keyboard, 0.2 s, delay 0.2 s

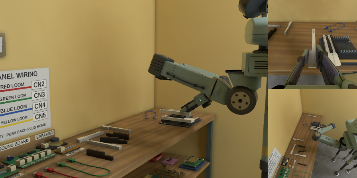R 262 335 1636, -69 58 43, 53 0 85, 21. Base. Camera 440, 0 14 99, 100 0 0

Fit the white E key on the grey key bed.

> d2 s1 x21
